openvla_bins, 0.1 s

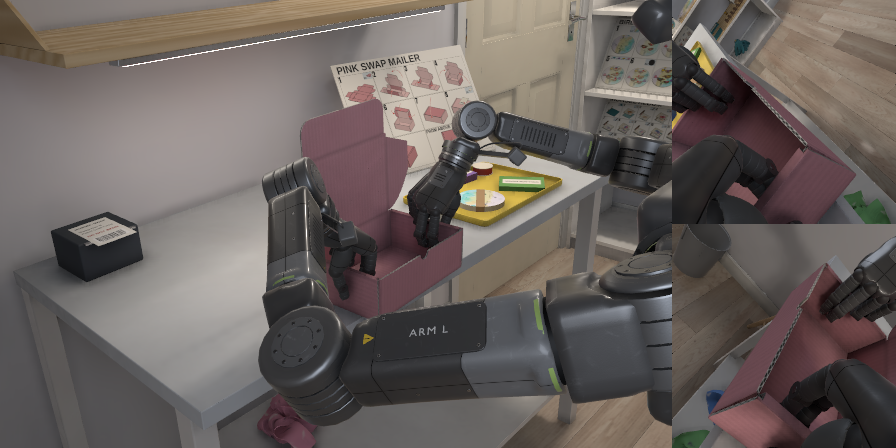R 179 31 1206, -3 85 52, -66 37 -65, 4, tips 16 38 123, 23 57 124, 6 57 123, -10 43 54, -22 42 51. L 20 105 1056, -9 88 48, -81 22 -55, 3, tips 17 -39 123, 22 -58 125, 6 -55 123, -10 -44 55, -22 -42 51. Base. Camera 549, -5 -92 -39

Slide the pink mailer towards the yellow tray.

128 127 128 128 128 128 0 128 128 128 128 128 128 128 128 128 128 128 128 128 128 128 128 125 128 128 128 128 0 128 128 128 128 128 128 128 128 128 128 128 128 128 128 128 128 128 128
